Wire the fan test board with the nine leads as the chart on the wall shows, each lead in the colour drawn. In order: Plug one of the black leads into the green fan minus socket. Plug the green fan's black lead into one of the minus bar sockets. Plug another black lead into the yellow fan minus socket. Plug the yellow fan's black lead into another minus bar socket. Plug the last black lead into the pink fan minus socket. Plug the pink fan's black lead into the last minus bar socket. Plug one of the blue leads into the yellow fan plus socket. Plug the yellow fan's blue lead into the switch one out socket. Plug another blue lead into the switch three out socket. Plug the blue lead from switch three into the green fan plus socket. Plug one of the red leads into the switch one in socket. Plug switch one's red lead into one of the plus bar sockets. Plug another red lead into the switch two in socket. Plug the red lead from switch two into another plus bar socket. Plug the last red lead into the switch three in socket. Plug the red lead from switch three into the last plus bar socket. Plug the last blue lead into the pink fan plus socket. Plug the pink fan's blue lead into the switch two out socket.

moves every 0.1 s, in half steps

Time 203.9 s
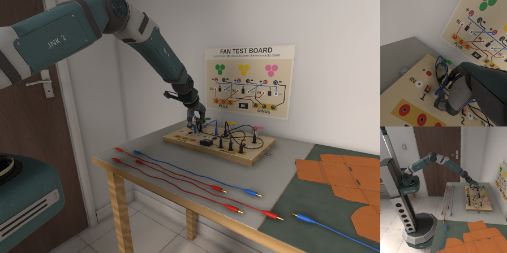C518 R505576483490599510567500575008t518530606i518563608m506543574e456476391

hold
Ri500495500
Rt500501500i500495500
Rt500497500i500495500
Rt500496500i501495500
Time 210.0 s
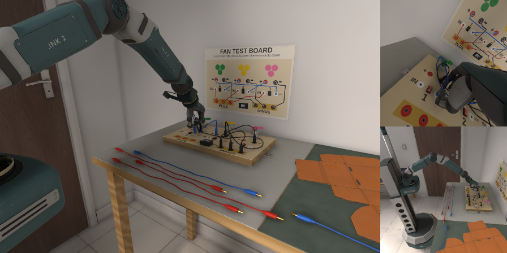C518 R504576483490599509566500575000t518536606i518558608m507543574e456476391

Ri501495500
Rt500498500i501495500
Rt500496500i500495500
Rt501507496i501493495m500500499
Rt502517490i503486489m500500497
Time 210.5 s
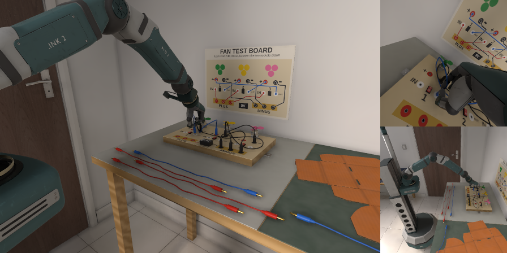C518 R504576483490599509566500575000t518535606i519553608m507543574e456476391

Rt503525485i505480483
R498500500m500500497
Ri505479483m500500497
Rt503524484i505478482m500500497
R500504500t503524483i505477481m500500497
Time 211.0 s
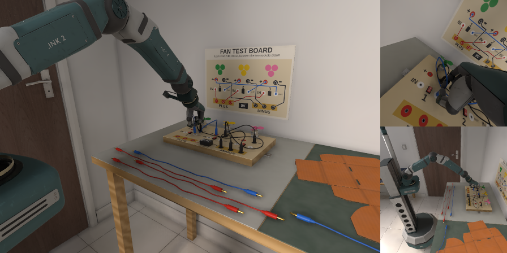C518 R504576483490599510566500575000t518537607i519554609m507544569e456476391

R502506498m500500497
R502510496
R502512496i505477481m500500497
R502514498
R502516498
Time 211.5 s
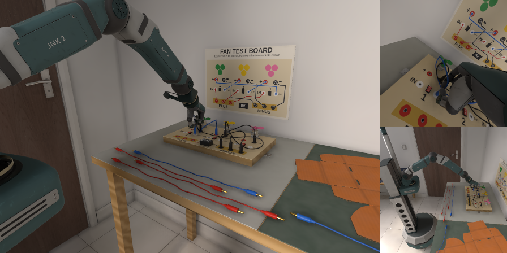C518 R505577483490599510566499575000t518537606i519554609m507544565e456477391

R500518498m500501498
R500520498
R500524498
R500526498
R498528498
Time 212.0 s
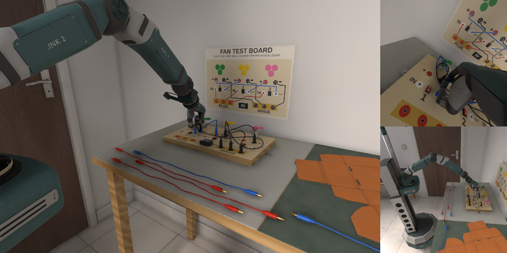C518 R505577483490599510566499575000t518537606i519555609m507545563e456477391

R498530498
R500528498
R500528498
R498532498
hold
R498532498
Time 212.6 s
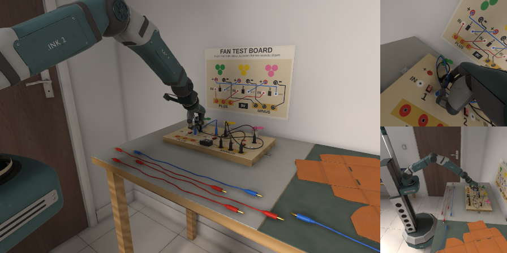C518 R505578483490599511566498575000t518537606i519554608m507545563e456478392

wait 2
R498514500t503522486i504479484
R498500502500500500500t502511495i502491493m500499504
R498498502t500498500i499505498m500500506
R498500502t499492500i498511499m500498508
R500498500t499490501i496513500m500499507
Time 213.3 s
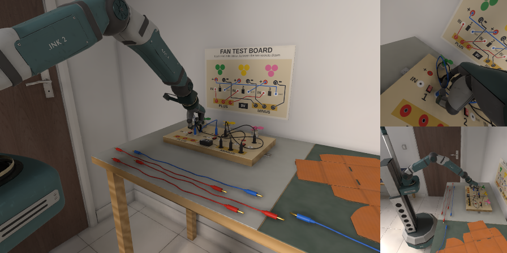C518 R504578483490599511566498575000t518537606i520555607m507544568e456477391

R504494496t500492501i498508501m500500505
R510478490500502500500t500497500i499502500
R517464485500504500500
R523446473500504500500t500501500i500499500
R528438461498504498500
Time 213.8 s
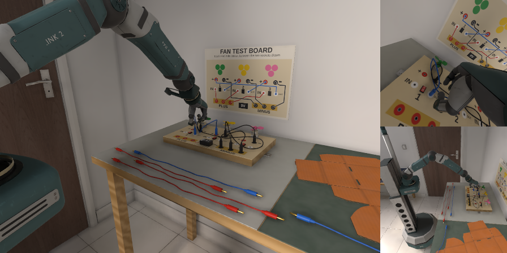C518 R507571480491599511568498574011t517528606i517565607m507544574e456472388

R529436443498504496500
R527442427496502496500
R530458413494502494500
R530472403492500492500
R530488401492498490500
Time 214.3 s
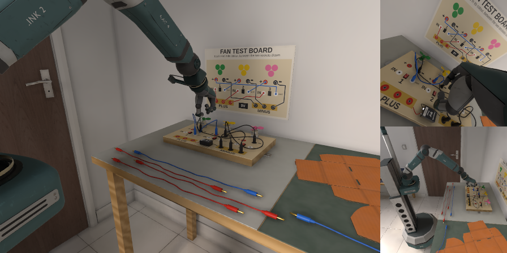C518 R515558461496600508569497572011t517529607i517565608m507544574e455457375

R532498399492498490500
R532504399490498490500
R532506399490498490500
R533506397490498490500
R533506397488498489500
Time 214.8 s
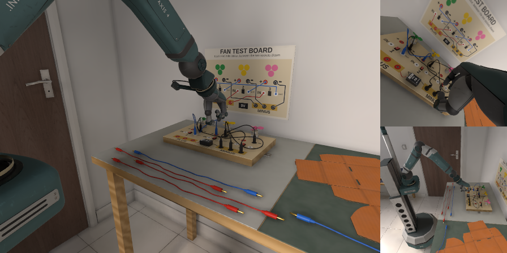C518 R523558434506600501568495574011t517529607i517565608m507544574e455449363

R533506397488500489500
R532506399488500489500
R533506397488502491500
R533506397488502491500
R533506397488502491500
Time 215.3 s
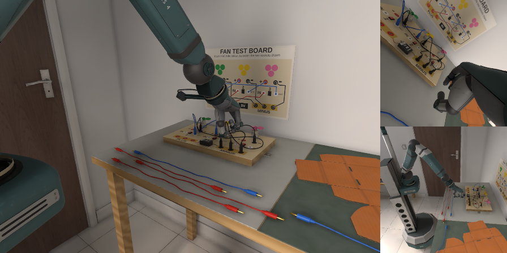C518 R531560408515598491568496574011t517529607i517565608m507544574e456445353

R533508397488502491500
R532516401488504491500
R530530409488504493500
R523554427490502496500
R516572449492502498500
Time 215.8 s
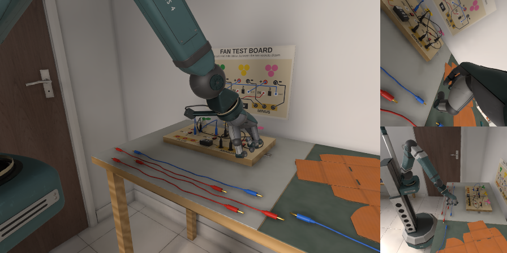C518 R538566384521596481569499572011t517529607i517565608m507544574e461446347

R509578472
R505572488498500498500
R502554496
R500536498
R500518498
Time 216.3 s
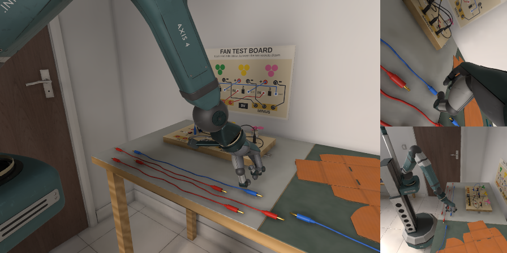C518 R540582381522595479569500572011t517529607i517565608m507544574e471455350

R500508500
hold
hold
hold
R500506500t500502499i500498499
R500516500t500508497i501493497m500500498
